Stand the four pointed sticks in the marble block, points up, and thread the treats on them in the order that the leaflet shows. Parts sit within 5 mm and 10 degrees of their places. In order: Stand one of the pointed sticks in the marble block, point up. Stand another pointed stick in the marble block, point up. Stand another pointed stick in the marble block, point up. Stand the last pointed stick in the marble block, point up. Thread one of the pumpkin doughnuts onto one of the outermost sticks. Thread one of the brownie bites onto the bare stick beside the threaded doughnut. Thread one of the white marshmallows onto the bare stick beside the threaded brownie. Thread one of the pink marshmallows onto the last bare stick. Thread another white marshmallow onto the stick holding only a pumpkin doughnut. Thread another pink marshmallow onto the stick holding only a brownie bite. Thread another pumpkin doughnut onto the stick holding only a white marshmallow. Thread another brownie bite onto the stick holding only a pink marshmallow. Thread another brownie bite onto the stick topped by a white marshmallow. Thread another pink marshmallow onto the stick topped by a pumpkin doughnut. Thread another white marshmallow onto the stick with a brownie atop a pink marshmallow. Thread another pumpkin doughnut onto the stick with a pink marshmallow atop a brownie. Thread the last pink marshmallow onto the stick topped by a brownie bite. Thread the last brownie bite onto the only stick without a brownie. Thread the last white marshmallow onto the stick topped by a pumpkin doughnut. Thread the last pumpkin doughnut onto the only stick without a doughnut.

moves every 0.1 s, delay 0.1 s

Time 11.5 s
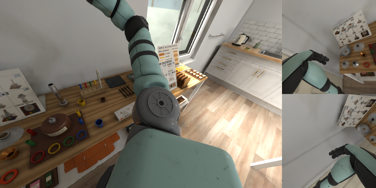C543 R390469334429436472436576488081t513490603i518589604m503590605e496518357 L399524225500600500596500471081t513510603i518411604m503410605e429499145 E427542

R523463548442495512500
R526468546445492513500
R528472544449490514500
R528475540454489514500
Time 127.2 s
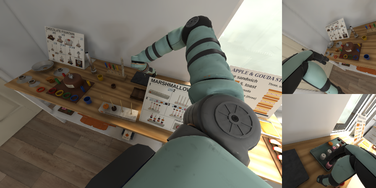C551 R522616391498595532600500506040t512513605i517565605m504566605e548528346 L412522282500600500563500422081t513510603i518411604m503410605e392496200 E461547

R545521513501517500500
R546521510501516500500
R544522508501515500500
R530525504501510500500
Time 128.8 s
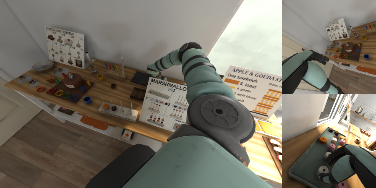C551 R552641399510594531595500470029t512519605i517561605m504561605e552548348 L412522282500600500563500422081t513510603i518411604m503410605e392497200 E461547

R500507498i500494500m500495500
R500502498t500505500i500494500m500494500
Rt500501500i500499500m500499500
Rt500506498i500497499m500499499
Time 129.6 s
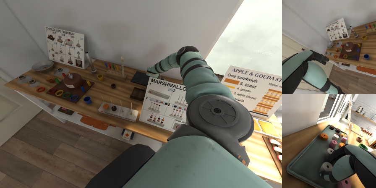C551 R552644398510594531595500470019t513524604i518555606m504556605e552550348 L412522282500600500563500422081t513510603i518411604m503410605e392496200 E461547

R479472503
R466477506
R455485509
R450490509
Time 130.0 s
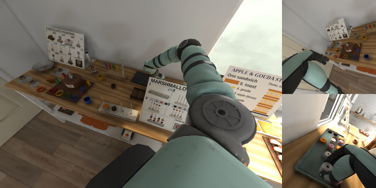C551 R543634400510594532595500470018t513524604i518554606m503555605e548544349 L412522282500600500563500422081t513510603i518411604m503410605e391496200 E461547

R449493506500499500500
R449494500500496500500
R450496493501492500500
R453499484501488500500
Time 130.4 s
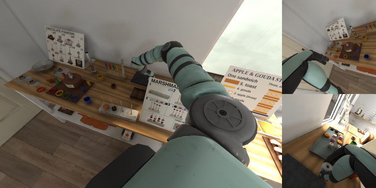C551 R521631403509595531596499472018t513524604i518553606m504555605e532548348 L412522282500600500563500422081t513510603i518411604m503410605e392496200 E461547

R458502475500485500500
R464504470500483501500
R469506467500482501500
R472506466500482500500
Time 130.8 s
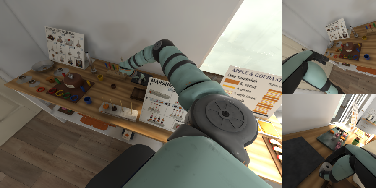C551 R502632394502594533600500494018t513524604i518553606m504555605e524546347 L412522282500600500563500422081t513510603i518411604m503410605e392496200 E461547

R473505466500482500500
R475503467499482500500
R477500466499482500500
R480495467500482500500
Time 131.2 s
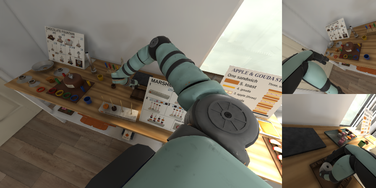C551 R490635379493594532598499522018t513524604i518553606m504555605e519543346 L412522282500600500563500422081t513510603i518411604m503410605e392496200 E461547

R483491468500483500500
R486486469499483500500
R489481470499482500500
R492476470500482500500
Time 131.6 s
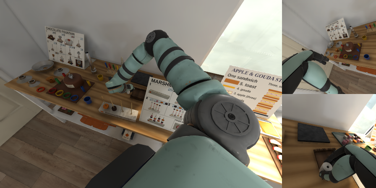C551 R482632365485594529588499547018t513524604i518553606m504555605e516537344 L412522282500600500563500422081t513510603i518411604m503410605e392496200 E461547

R495472471500482500500
R497469472499482500500
R499466472499483500500
R500464472500483500500
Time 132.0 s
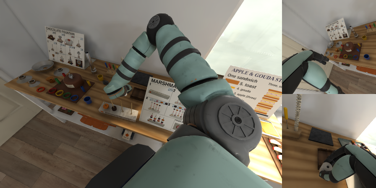C551 R478620352477594524571500570018t513524604i518553606m504555605e516525342 L412522282500600500563500422081t513510603i518411604m503410605e392496200 E461547

R500464472500483500500
R500468475500484500500
R500474481500487499500
R501482488500492499500
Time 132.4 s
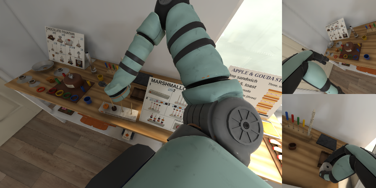C551 R478606340471594517551500586018t513524604i518553606m504555605e520511338 L412522282500600500563500422081t513510603i518411604m503410605e392497200 E461547

R501492494
hold
hold
hold
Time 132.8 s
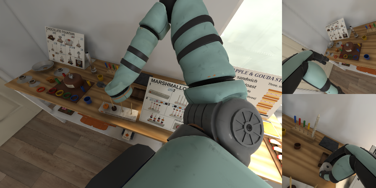C551 R478601337471594515545499590018t513524604i518553606m504555605e522508336 L411522282500600500563500422081t513510603i518411604m503410605e392497200 E461547

R497499492
R494500484
R494502484
R496504488
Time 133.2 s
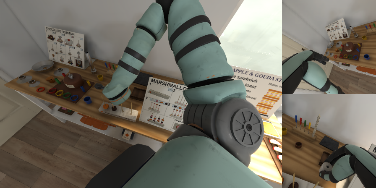C551 R476602333471594515545499589018t513524604i518553606m504555605e518508335 L412522282500600500563500422081t513510603i518411604m503410605e392496200 E461547

R498505493499500500500
R500505498
R502506500
R502507499
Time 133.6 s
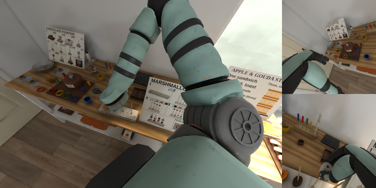C551 R475604330471595515545500589018t513524604i518553606m504555605e514510335 L412522282500600500563500422081t513510603i518411604m503410605e392496200 E461547

R501513499
R501521499
R501529499
R502534499t499506499m500498500
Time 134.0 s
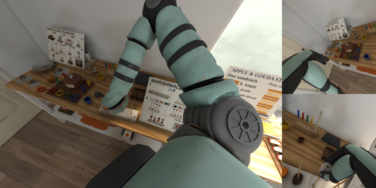C551 R475611330471595515545500589018t513524604i518553606m504555605e511515336 L412522282500600500563500422081t513510603i518411604m503410605e392497200 E461547

R502537499
R502536498
R502533498
R501528499
